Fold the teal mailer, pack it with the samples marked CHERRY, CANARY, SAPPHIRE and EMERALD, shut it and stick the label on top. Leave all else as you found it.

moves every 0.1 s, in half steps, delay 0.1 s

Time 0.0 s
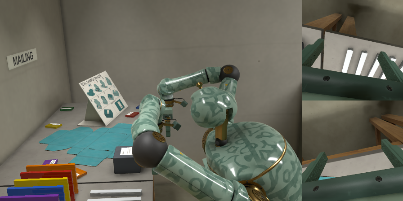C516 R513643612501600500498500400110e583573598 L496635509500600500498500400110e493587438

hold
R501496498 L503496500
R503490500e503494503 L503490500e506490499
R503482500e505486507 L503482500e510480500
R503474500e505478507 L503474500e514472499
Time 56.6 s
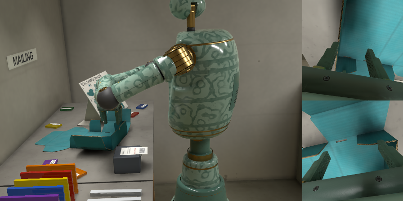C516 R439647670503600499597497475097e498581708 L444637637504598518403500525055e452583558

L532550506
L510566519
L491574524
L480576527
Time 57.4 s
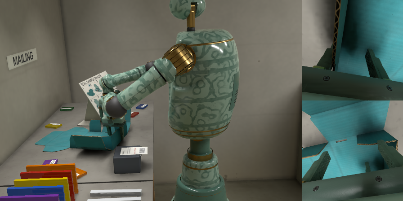C516 R439647670503600499597497475097e498581708 L445661643505598517403500525055e459595565

L499524502
L499526502
hold
hold
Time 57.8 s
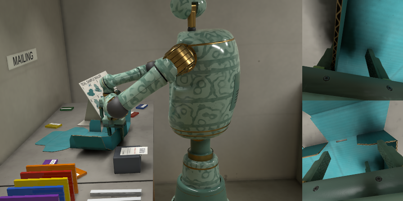C516 R439647670502600500597498475096e498581708 L445661643502598517403498525055e460595565

R489486504501500506500
R474462510502500510500
R439470520503502518500
R410496527505500522500
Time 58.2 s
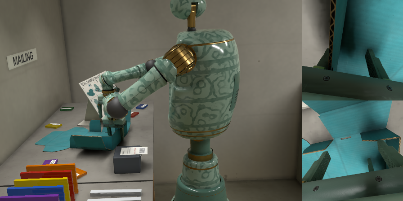C516 R433641672495600501597505475097e497578708 L445662643502599517403498525055e460595565

R398512529505500525500
R403512529506500524500
R438508521504500517500
R475504508
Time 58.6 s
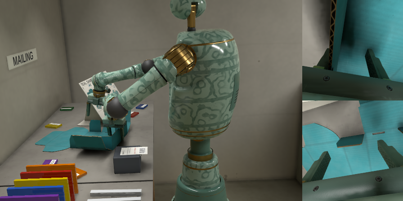C516 R417643677482598505595519476097e493578700 L445662643502599517403497525055e460595565

hold
R495504503
hold
hold
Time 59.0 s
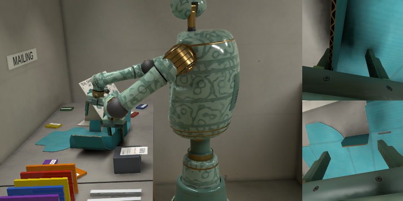C516 R415643677479598505595521476097e493577699 L445662643502599517403497525055e460595565

hold
hold
R496504502
R495506503
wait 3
R496536502
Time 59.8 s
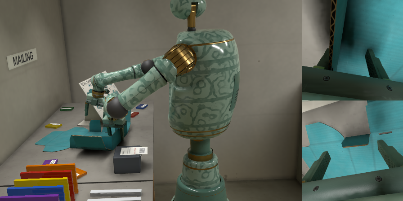C516 R415644678479598505595521476097e493578699 L445662643502599517403497525055e460595565

R497568503
R499570502
R502554501
R507534501
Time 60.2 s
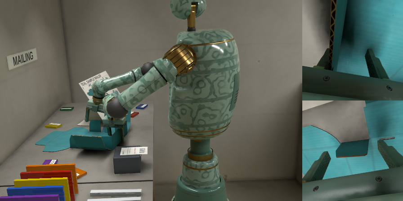C516 R415654678480598505595521476097e493581694 L445662643502599517403497525055e460595565

R511516499
R513506497498500499500
R515500497498500496500
R519492495498500493500
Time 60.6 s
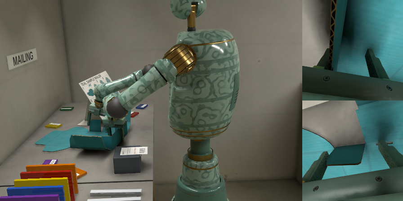C516 R418658677479598505595522476099e495584696 L445662643502599517403497525055e460595565

R522486495498500490500
R525482495496498486500
R528480495496498483500
R529480493495500481507
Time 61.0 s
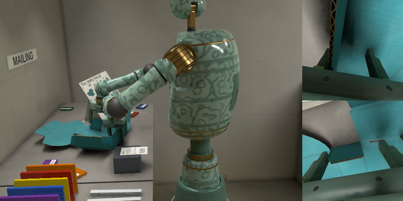C516 R421653676483598504595518476100e496583700 L445662643502598517403497525055e460595565

R529484493495500481500
R519494495
hold
R506508499498500493500
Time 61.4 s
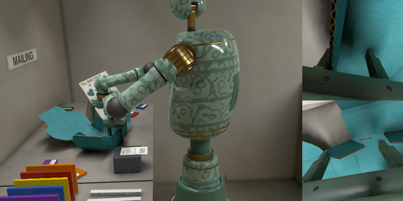C516 R426648675491600502596509475099e496581702 L445662643502598517403497525055e460595565

hold
hold
hold
R517500496498500490500
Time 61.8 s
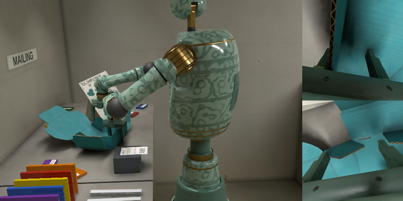C516 R426648675491600502597509475099e496581702 L445662643502598517403497525055e460595565

R532492490497500485500
R540494489497500485500
R543500489497500487500
R543506489
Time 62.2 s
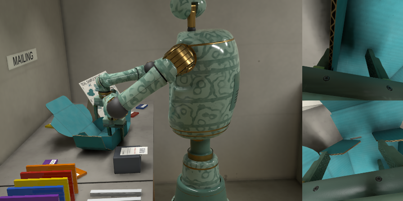C516 R432645673497600501597504475098e497581705 L445662643502598517403497525055e460595565

R543514489
R540520489
R537524489e513508516
R524522496498500493510
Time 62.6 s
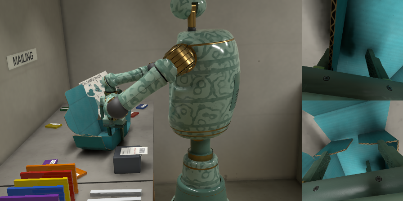C516 R441645670497600501597503475097e500583710 L445662643502598517403497525055e460595565

hold
R508518499498498496503
hold
hold
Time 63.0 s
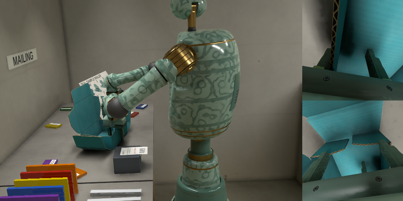C516 R443646669499600500597501475097e501583712 L445662643501598517403497525055e460596565

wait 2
R499518504
R500520503
R503522503500500497496
R503524503
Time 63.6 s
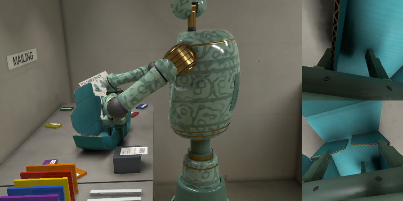C516 R443646669499600500597501475097e501583712 L445662643501598517403497525055e460595565

hold
R500524503
R500524503502500501500
hold
hold
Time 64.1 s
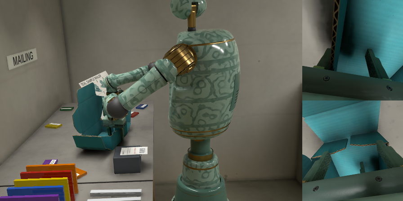C516 R444646669501600500597499475093e501583712 L445662643502598517403497525055e460595565

L496474486491500495500
L495424472483500499500
L490386468482502500500
R502522504 L491384464482500500504
